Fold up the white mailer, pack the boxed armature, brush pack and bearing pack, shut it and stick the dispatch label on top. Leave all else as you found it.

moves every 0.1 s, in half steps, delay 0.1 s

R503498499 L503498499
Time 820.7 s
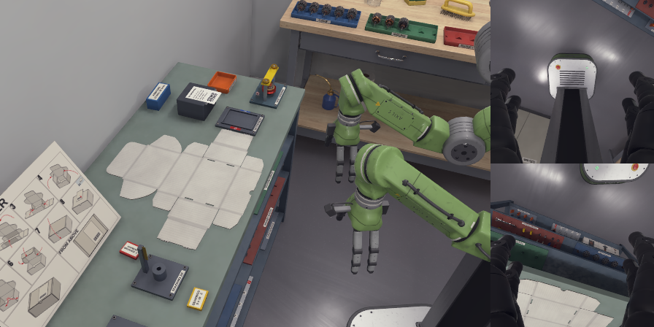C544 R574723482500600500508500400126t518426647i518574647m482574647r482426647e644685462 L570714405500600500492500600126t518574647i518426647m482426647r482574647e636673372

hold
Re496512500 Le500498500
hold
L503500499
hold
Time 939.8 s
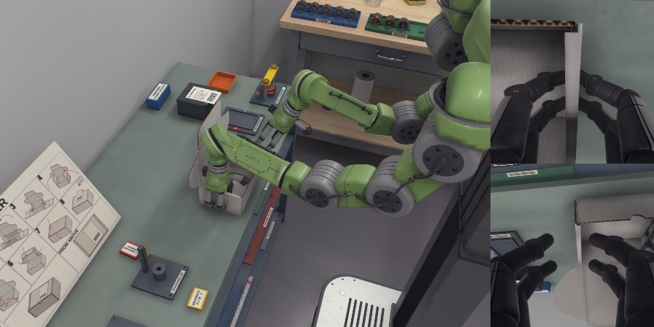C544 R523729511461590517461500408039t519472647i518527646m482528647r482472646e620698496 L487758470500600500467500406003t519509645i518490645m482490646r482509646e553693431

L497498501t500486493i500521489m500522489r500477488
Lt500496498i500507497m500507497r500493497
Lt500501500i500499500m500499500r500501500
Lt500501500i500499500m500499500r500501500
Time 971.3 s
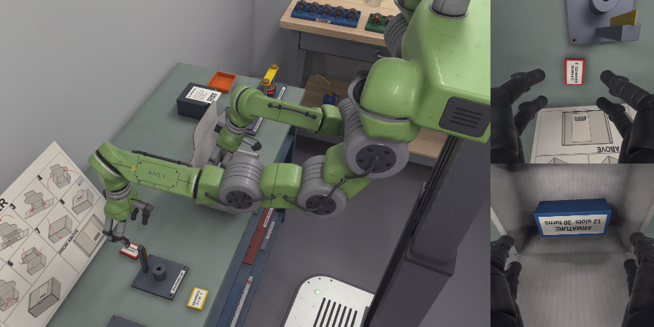C544 R487736495469595511468500405126t519425646i518575647m482575647r482425646e583693493 L429742431502600500457501409063t519540647i518461647m482461647r482539647e505678416

R504498502
hold
hold
L501498503
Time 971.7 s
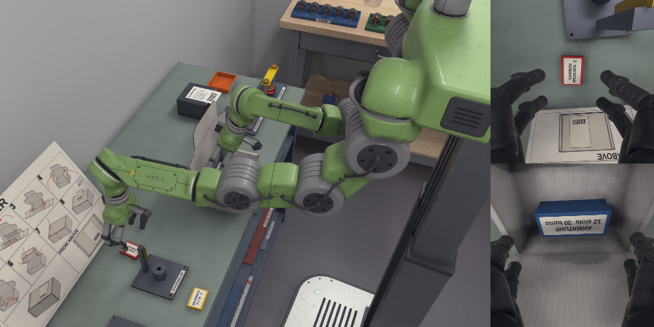C544 R488736495469595511468500405126t519425646i518575647m482575647r482425646e583693493 L428745431500600500457500409063t519540647i518461647m482461647r482539647e504679416

hold
L502510501
L503530499
L503546499
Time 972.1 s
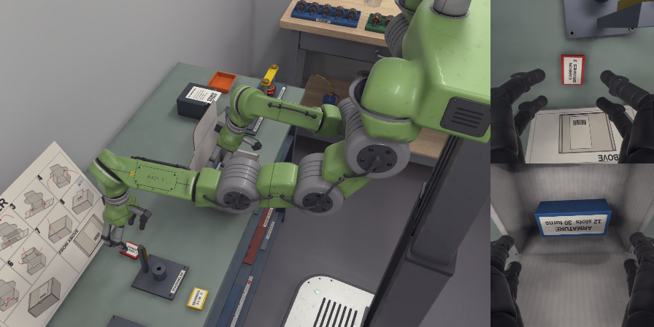C544 R488736495469595511468500405126t519425646i518575647m482575647r482425646e582693493 L427747431500600500458500409063t519540647i518461647m482461647r482539647e504680417

L503552499
L502550501
L504546502
L504534502
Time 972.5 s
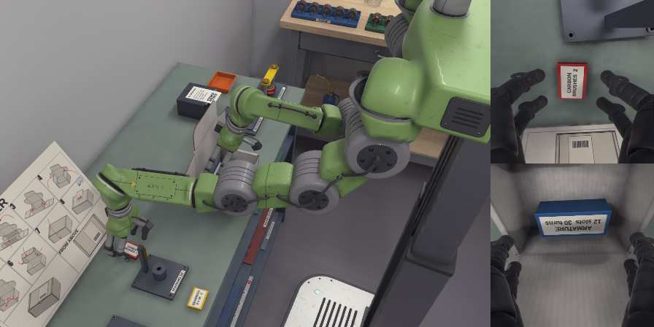C544 R488736495469595511468500405126t519425646i518575647m482575647r482425646e583693493 L427759431500600500458500409063t519540647i518461647m482461647r482539647e502682417

L503524499
L503512499
hold
Lt500494500i500506500m500506500r500494500
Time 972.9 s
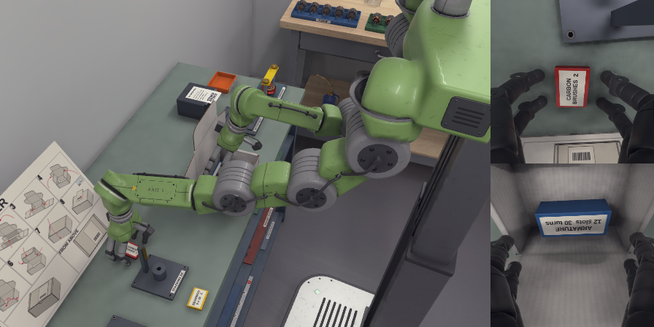C544 R488736495469595511468500405126t519425646i518575647m482575647r482425646e583693493 L427762431500600501458500409063t519540647i518460647m482461647r482539647e501682417

Lt500489500i500511500m500511500r500489500
Lt500488500i500512500m500512500r500488500
Lt500487500i500512500m500512500r500488500
Lt500494500i500512500m500512500r500488500
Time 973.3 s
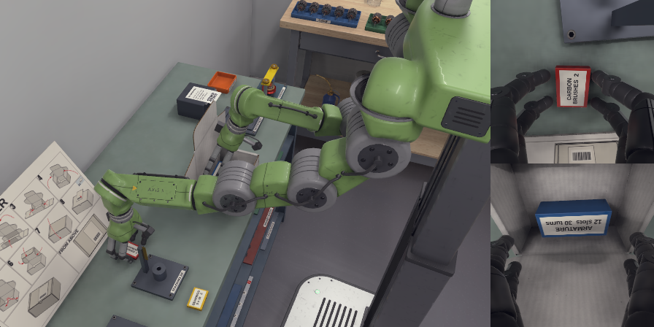C544 R488736495469595511468500405126t519425646i518575647m482575647r482425646e582693493 L427762431500600500458500409041t519527647i518470647m482471647r482529647e501682417

Lt500494500i500507500m500506500r500495500
Lt500496499i500504499m500504499r500496499
Lt500490496i500511496m500512496r500488496
Lt500485495i500519494m500519493r500481493
Lt500485495i500521494m500521493r500480493
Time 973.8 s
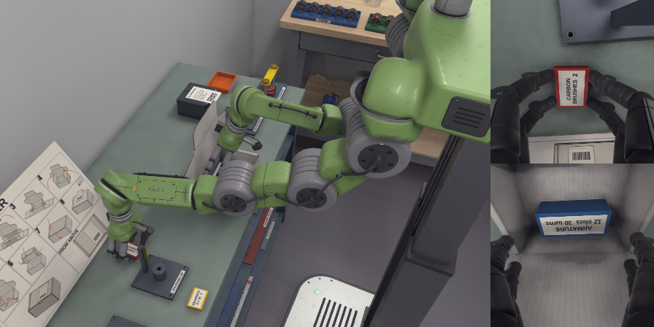C544 R488736495469595511468500405126t519425646i518575647m482575647r482425646e582693493 L427762431500600500457500409035t519524647i518473646m482474646r482525646e501682417

Li500520494
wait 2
L504494500
L505482498
L503464499
